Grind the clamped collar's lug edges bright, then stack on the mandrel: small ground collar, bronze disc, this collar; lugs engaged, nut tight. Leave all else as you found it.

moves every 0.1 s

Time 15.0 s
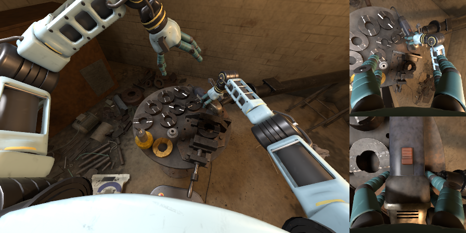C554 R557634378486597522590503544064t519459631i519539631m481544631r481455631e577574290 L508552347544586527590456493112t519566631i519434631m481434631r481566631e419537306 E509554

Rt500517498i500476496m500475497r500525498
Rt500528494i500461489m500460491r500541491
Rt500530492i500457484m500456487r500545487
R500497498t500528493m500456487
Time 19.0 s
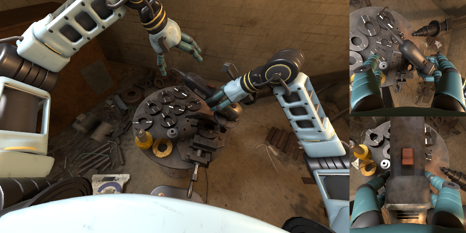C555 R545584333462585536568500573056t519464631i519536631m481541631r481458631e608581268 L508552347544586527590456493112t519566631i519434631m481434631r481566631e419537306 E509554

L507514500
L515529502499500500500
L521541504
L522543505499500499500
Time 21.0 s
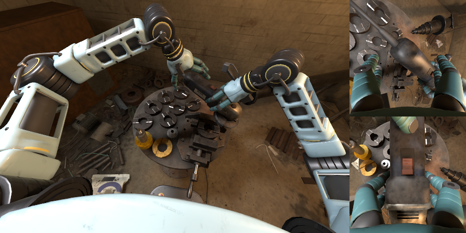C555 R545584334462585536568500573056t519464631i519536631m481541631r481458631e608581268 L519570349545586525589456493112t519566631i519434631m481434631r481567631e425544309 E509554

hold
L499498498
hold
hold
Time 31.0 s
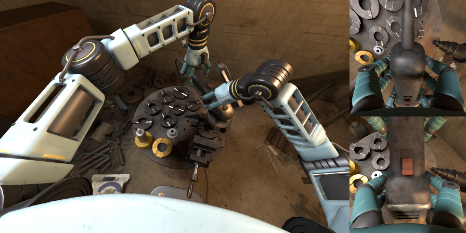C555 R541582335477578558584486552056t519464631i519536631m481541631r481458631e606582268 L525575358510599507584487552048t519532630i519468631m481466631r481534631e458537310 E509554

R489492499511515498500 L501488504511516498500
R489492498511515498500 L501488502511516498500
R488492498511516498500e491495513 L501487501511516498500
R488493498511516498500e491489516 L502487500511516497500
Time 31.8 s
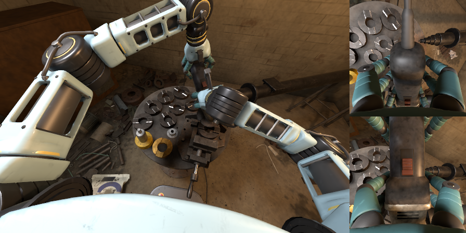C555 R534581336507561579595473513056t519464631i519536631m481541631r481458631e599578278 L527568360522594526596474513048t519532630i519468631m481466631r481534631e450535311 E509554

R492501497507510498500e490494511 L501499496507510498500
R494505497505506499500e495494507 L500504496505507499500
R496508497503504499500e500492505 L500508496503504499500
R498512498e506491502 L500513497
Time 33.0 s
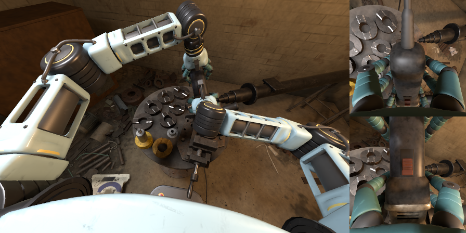C555 R533588336515556581596471503056t519464631i519536631m481541631r481458631e598573281 L528575360525592529596473503048t519532630i519468631m481466631r481534631e445538312 E509554

hold
hold
hold
hold
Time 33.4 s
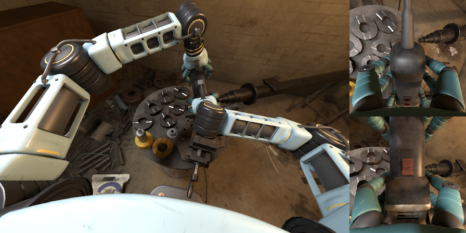C555 R533588336515556581596471503056t519464631i519536631m481541631r481458631e598573281 L528575360525592529596473503048t519532630i519468631m481466631r481534631e445538312 E509554

hold
hold
hold
hold
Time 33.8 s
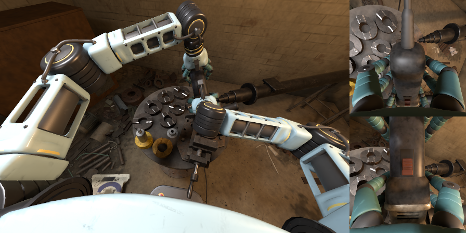C555 R533588336515556581596471503056t519464631i519536631m481541631r481458631e598573281 L528575360525592529596473503048t519532630i519468631m481466631r481534631e445538312 E509554

hold
hold
hold
hold
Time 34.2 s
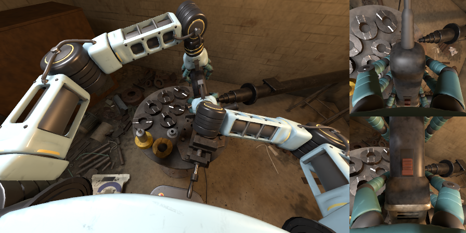C555 R533588336515556581596471503056t519464631i519536631m481541631r481458631e598573281 L528575360525592529596473503048t519532630i519468631m481466631r481534631e445538312 E509554

hold
hold
hold
Lt500473492m501543482
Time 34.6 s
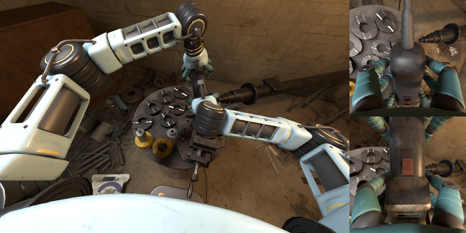C555 R533588336515556581596471503056t519464631i519536631m481541631r481458631e598573281 L528575360525592529596473503048t519532630i519468631m481466631r481534631e445538312 E509554

R500497499 L500500498
R501500501 L501503500
R502503502e503497499 L502506502
R502503503e504496499 L502506502
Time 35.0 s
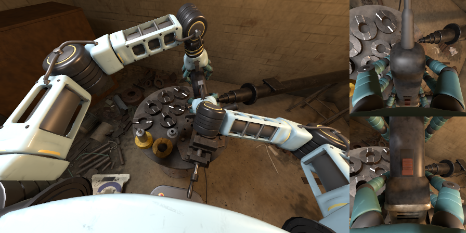C555 R533590337515556581596471503056t519464631i519536631m481541631r481458631e599573280 L528576361525592529596473503048t519532630i519468631m481466631r481534631e446539312 E509554

R501502502e504495500 L502505502
R501501501e505495500 L501503501
R501502502e504493501 L501503500
R501502502501500500500e504491501 L501503501
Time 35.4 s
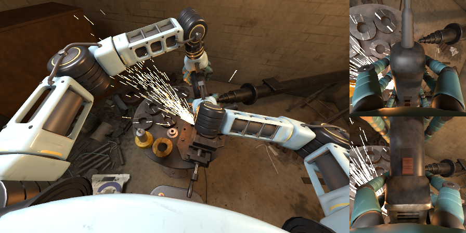C554 R534591338514557581596471503056t519464630i519536631m481541631r481458631e600571281 L529578362525593528596473503048t519532631i519468631m481466631r481534631e447540313 E509554

R501502503e504491501 L501502501
R502503504e503491501 L502502501
Re503492501 L502501501
R502502503e503492501
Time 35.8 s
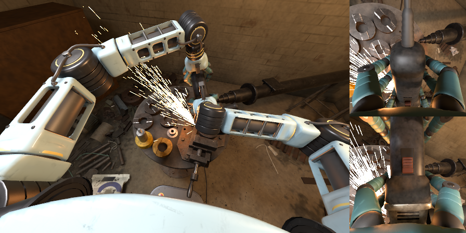C554 R534592339514557581596472504056t519464630i519536631m481541631r481458631e601568282 L530580363525593528596473504048t519532631i519468631m481466631r481534631e448541313 E509554

R502501502e503491501 L501499499
Re503491501 L501498499
R502500502e502491501 L501497498
Re503491501 L501497498
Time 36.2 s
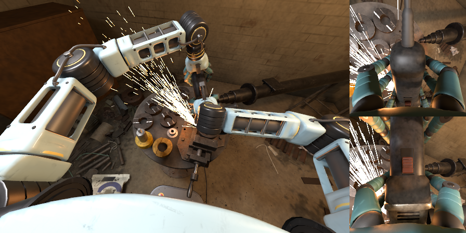C554 R535592339514557581596472504056t519464630i519536631m481541631r481458631e602564282 L530580363525593527596473504048t519532631i519468631m481466631r481534631e449541313 E509554

R502500502e502491501 L501497498
R502500502e502491501 L502497498
R502500502e501492501
Re502492501
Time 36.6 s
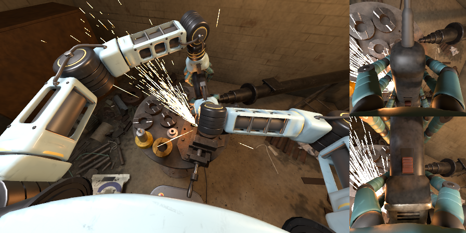C554 R535592338514557581596472504056t519464630i519536631m481541631r481458631e603561282 L530580363525593527596473504048t519532631i519468631m481466631r481534631e449541313 E509554

R501500502e502491501 L501497498
R501500502e502490501 L501497498
R502500501e501489501 L502497498
Re501491501
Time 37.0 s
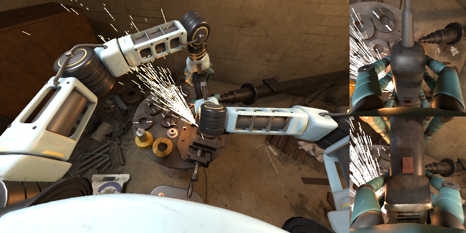C554 R536592338514557581596472504056t519464630i519536631m481541631r481458631e603558283 L531580363525593527596473504048t519532631i519468631m481466631r481534631e450541313 E509554

R502501501 L502498498
R502500502 L501497498
L501497498
R501500502 L501497498
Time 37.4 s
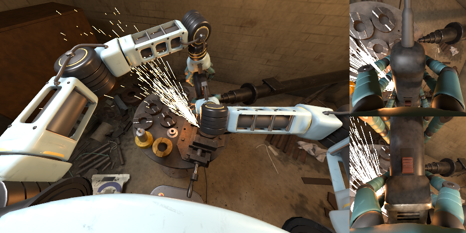C554 R536592338514557581596472504056t519464630i519536631m481541631r481458631e604556283 L532579362525593527596473504048t519532631i519468631m481466631r481534631e451540313 E509554

R502500501
L502498498
R502500501 L502497498
R502500501 L502497498
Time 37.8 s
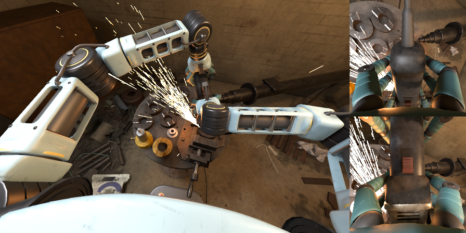C554 R537592338514557581596472504056t519464630i519536631m481541631r481458631e604556282 L532579362525593527596473504048t519532631i519468631m481466631r481534631e451540313 E509554

hold
L501498498
R501500502 Li501542482m501542483r501458484
R502500501 L501497498
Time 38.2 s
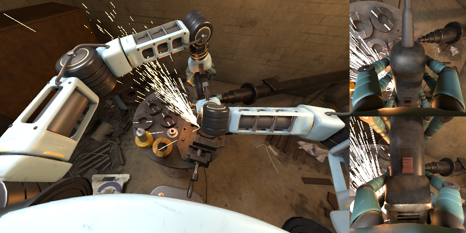C554 R537592338514557581596472504056t519464630i519536631m481541631r481458631e605556282 L533580362525593527596473504048t519532631i519468631m481466631r481534631e451540313 E509554

L502497498
R503500501 Li501542482m501542483r501458484
L502497498i501542482m501542483r501458484
R502500501 Li501542482m501542483r501458484
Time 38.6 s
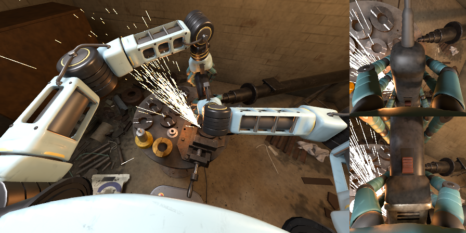C554 R538592338514557581596472504056t519464630i519536631m481541631r481458631e605556281 L533579362525593527596473504048t519532631i519468631m481466631r481534631e452540312 E509554

L501498498i501542482m501542483r501458484
R501500502 Li501542482m501542483r501458484
R502500501 L501498498i501542482m501542483r501458484
L502497498i501542482m501542483r501458484
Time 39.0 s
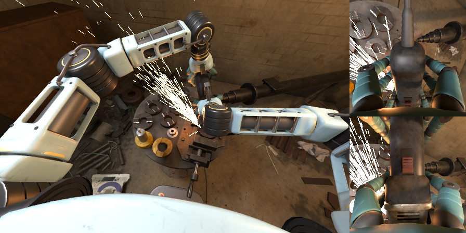C554 R538592337514557581596472504056t519464630i519536631m481541631r481458631e606556281 L534580362525593527596473504048t519532631i519468631m481466631r481534631e452540312 E509554

R502500501 Li501542482m501542483r501458484
R502500502 L502497498i501542482m501542483r501458484
Li501542482m501542483r501458484
R502500501 L501497498i501542482m501542483r501458484
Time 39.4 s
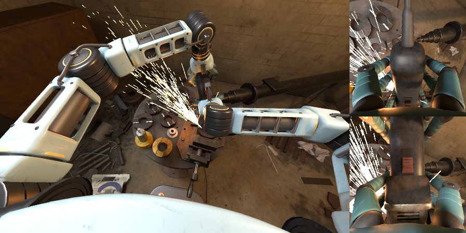C554 R539592337514557581596472504056t519464630i519536631m481541631r481458631e606555281 L534580362525593527596473504048t519532631i519468631m481466631r481534631e453540312 E509554

L501497498i501542482m501542483r501458484
R502500501 L502497498i501542482m501542483r501458484
Re500499500 Lt499473492i501542482m501542483r501458484
R502500501 L501497498i501542482m501542483r501458483
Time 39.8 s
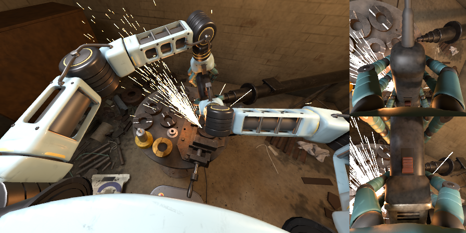C554 R539592337514557581596472504056t519464630i519536631m481541631r481458631e607555280 L535580361525593527596473504048t519532631i519468631m481466631r481534631e453540312 E509554

L501498498i501542482m501542483r501458484
R502500501 Li501542482m501542483r501458484
R502500501 L501497498i501542482m501542483r501458484
L501497498i501542482m501542483r501458484
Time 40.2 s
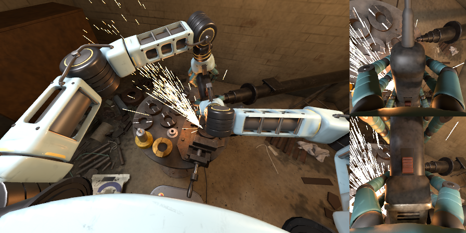C554 R540592337514557581596472504056t519464630i519536631m481541631r481458631e607555280 L535580361525593527596473504048t518532631i519468631m481466631r481534631e453540312 E509554

R502500501 L501497498i501542482m501542483r501458484
L501497498i501542482m501542483r501458484
L501497498i501542482m501542483r501458484
R501500502 L501497498i501542482m501542483r501458484
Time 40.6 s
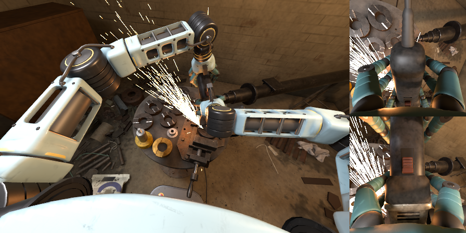C554 R540592337514557581596472504056t519464630i519536631m481541631r481458631e608555280 L536580361525593527596473504048t518532631i519468631m481466631r481534631e454540312 E509554

R502500501 L501497498i501542482m501542483r501458484
L502497498i501542482m501542483r501458484
R502500501 Li501542482m501542483r501458484
L501497498i501542482m501542483r501458484
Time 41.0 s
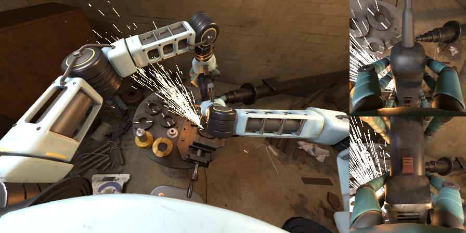C554 R541592336514557581596472504056t519464630i519536631m481541631r481458631e608555279 L536580361525593527596473504048t518532631i519468631m481466631r481534631e455540312 E509554

R502500501 L501497498i501542482m501542483r501458484
Li501542482m501542483r501458484
L501497498i501542482m501542483r501458483
R501500502 L501497498i501542482m501542483r501458483
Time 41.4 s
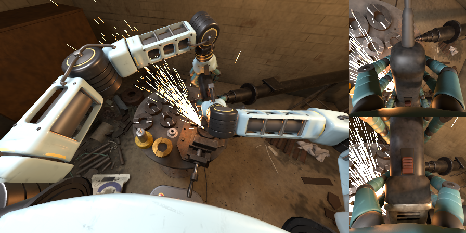C554 R541592336514557581596472504056t519464630i519536631m481541631r481458631e609555279 L537580361525593528596473504048t518532631i519468631m481466631r481534631e455540312 E509554

R501499501
R501498500 L500495497
R500496498 L500493495
R499493496 L499490493
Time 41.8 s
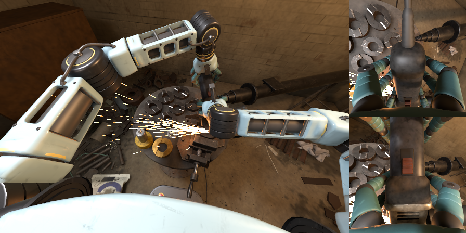C554 R542592336514557581596472503056t519464630i519536631m481541631r481458631e609555278 L537579360525593528596473504048t518532631i519468631m481466631r481534631e455540312 E509554

R498490494 L498489492
R497488493 L497488491
R497489493 L497490492
hold
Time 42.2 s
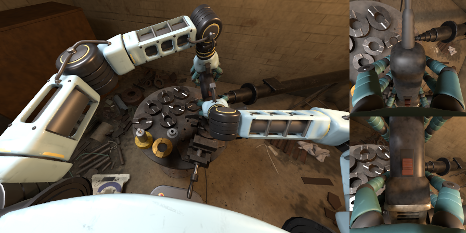C555 R542589334514556581596472503055t519464630i519535631m481541631r481458631e609554278 L537576357525592529596473503048t518532631i519468631m481466631r481534631e453538311 E509554

hold
R498495498
hold
hold
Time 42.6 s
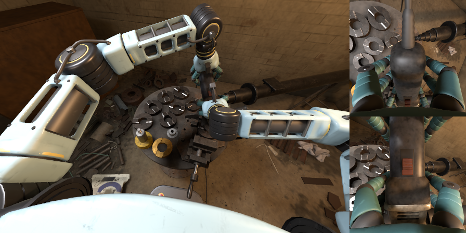C555 R541589334514556582596472503055t519464630i519535631m481541631r481458631e609554278 L537575357525592529596473503048t518532631i519468631m481466631r481534631e453538311 E509554

hold
hold
hold
hold
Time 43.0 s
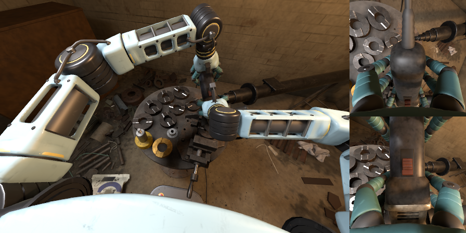C555 R541589334514556582596472503055t519464630i519535631m481541631r481458631e609554278 L537575357525592529596473503048t518532631i519468631m481466631r481534631e453538311 E509554

R503495496501498502500 L502497495501498502500
R507495495502496505500 L506495493502497505500
R510495493502495507500 L510493490503495507500
R511495492503494507500 L511493490503495507500
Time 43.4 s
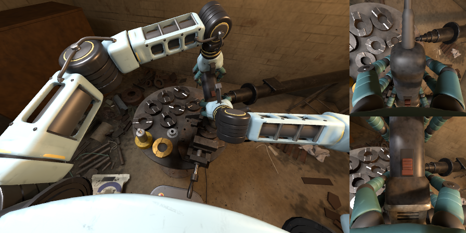C554 R544589333506555583597478507055t519464630i519535631m481541631r481458631e615554271 L539574356517593532598479507048t518532631i519468631m481466631r481534631e459535310 E509554

R510495493502495506500 L510495491502495506500
R507496495502495505500 L507496493502496505500
R504498498 L504499496
R501500500 L501502499
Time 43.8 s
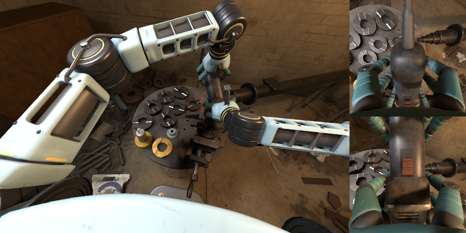C554 R546589332501554584598483510055t519464630i519535631m481541631r481458631e619554266 L541574355512593534598484510048t518532631i519468631m481466631r481534631e463534309 E509554

R499501501 L499503501
R498501502 L498503501
R498501502 L498503501
R499502502 L499503501501500500500
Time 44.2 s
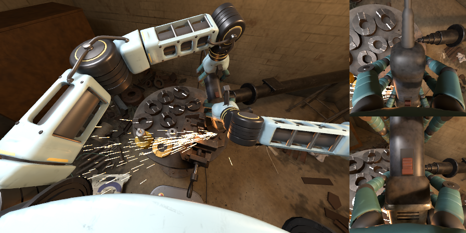C554 R547590333501554584598483511055t519464630i519535631m481541631r481458631e619555266 L541576356512593534598484511048t518532631i519468631m481466631r481534631e464535309 E509554

R499503503 L499503501
R498503503 L499502501
R497502503 L498501501
R497502503
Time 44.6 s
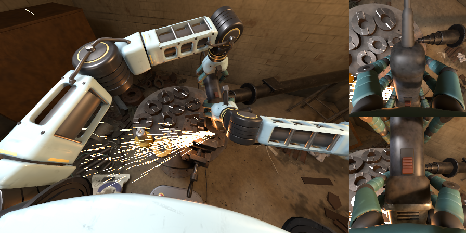C554 R546591334501555584598482511055t519464630i519536631m481541631r481458631e619555267 L541577357512594533598484511048t518532631i519468631m481466631r481534631e464536310 E509554

R497501503 L497499500
R497501503
L497498499
R496500502502500501500 L497497499
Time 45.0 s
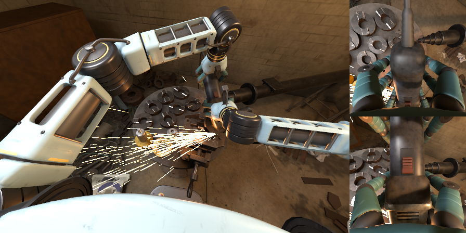C554 R546591334501555584598482511055t519464630i519535631m481541631r481458631e619555267 L541577358512594533598484511049t518532631i519468631m481466631r481534631e464536310 E509554

L497497499
R496500503 L497497499
L497498499
R497501502 L497498499
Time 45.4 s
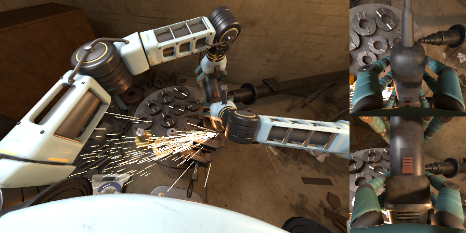C554 R546591334501555584598482511055t519464630i519535631m481541631r481458631e618555268 L540577358512594533598484511049t518532631i519468631m481466631r481534631e464536310 E509554

R497501502
R497501502 L497497499
R496500503 L497497499
L497497499
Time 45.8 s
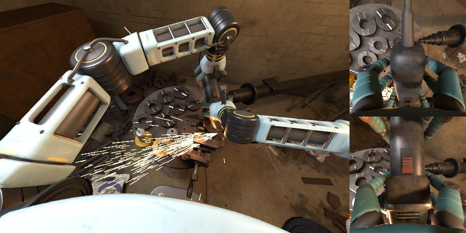C554 R545591335501555584598482511055t519464630i519535631m481541631r481458631e618556269 L540577358512594533598484511049t518532631i519468631m481466631r481534631e463536310 E509554

L497497499
R497501502 L497498499
R497501502
R496501502 L497498499
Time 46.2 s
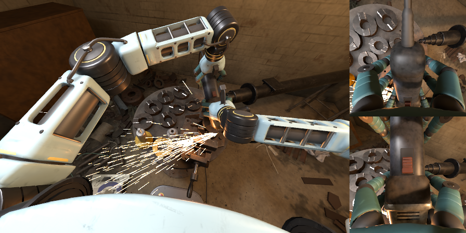C554 R545591335501555584598482511055t519464630i519535631m481541631r481459631e617556269 L539577358512594533598484511049t518532631i519468631m481466631r481534631e463536310 E509554

hold
hold
R497501502 L497497498
hold
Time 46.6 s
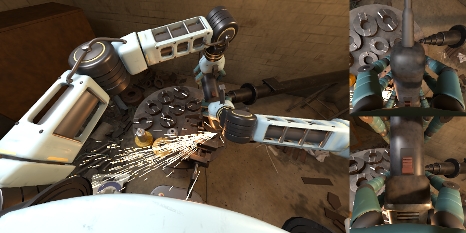C554 R544591335501555584598482511055t519464630i519535631m481541631r481458631e617556270 L539577358512594533598484511049t518532631i519468631m481466631r481534631e462536310 E509554

R497501502 L498498499
L498498499
R498501503 L497498499
R498501502
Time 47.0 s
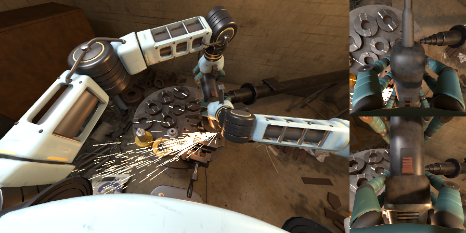C554 R543591335501555584598482511055t519464630i519535631m481541631r481459631e617556270 L538577358512594533598484511049t518532631i519468631m481466631r481534631e462536310 E509554

R497501502 L497497499
R497501502
L497497499
R497501502 L497498499
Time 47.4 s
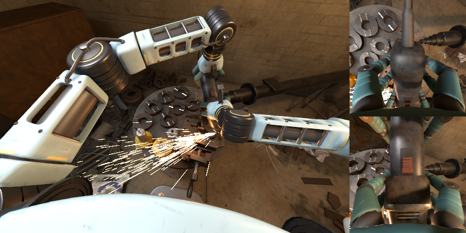C554 R543591335501555584598482511055t519464630i519535631m481541631r481458631e616556271 L538577359512594533598484511049t518532631i519468631m481466631r481534631e461536310 E509554

R497501502
L497498499
R497501502
L497497499
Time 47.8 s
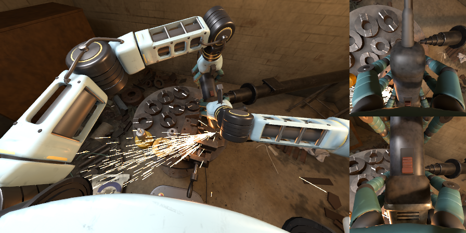C554 R542591335501555584598482511055t519464630i519535631m481541631r481459631e616556271 L537577359512594533598484511049t518532631i519468631m481466631r481534631e461536310 E509554

R497501502 L497497499
R497501502
R497501502 L497498499
R497501502e498500502
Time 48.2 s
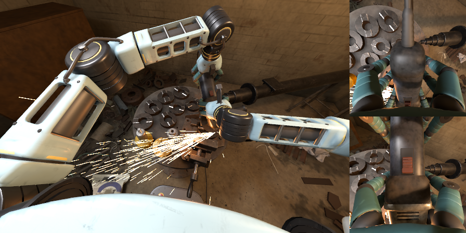C554 R542591336501555584598482511055t519464630i519535631m481541631r481459631e615556272 L537577359512594533598484511049t518532631i519468631m481466631r481534631e460536311 E509554

Re499501501
R497501502 L497497498
L497497498
R497501502
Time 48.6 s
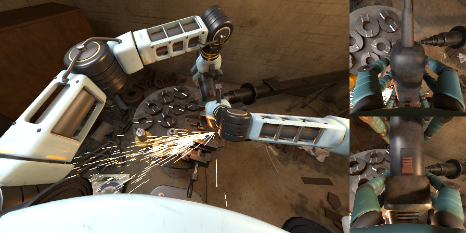C554 R541591336501555584598482511055t519464630i519535631m481541631r481458631e615556272 L536577359512594533598484511049t518532631i519468631m481466631r481534631e460536311 E509554

R497501502 L497498499
R497501503
L497498499
R497501502
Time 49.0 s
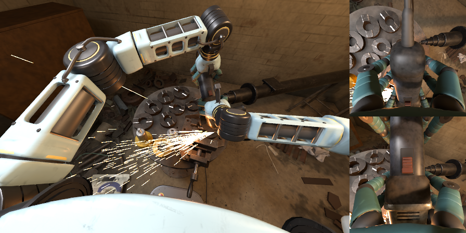C554 R541591336501555584598482511055t519464630i519535631m481541631r481458631e614556273 L536577359512594533598484511049t518532631i519468631m481466631r481534631e459536311 E509554

R497501502 L497497498
R497501502
R497501502 L497497499
R497501502
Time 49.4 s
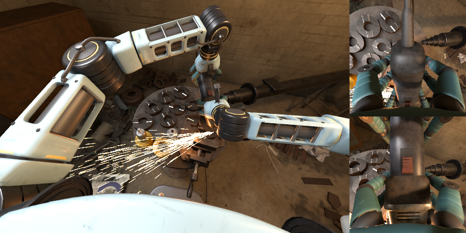C554 R540591336501555584598482511055t519464630i519535631m481541631r481458631e614556273 L535577359512594533598484511049t518532631i519468631m481466631r481534631e459536311 E509554

R497501502 L497498499
R497501502
R497501502
L497497499
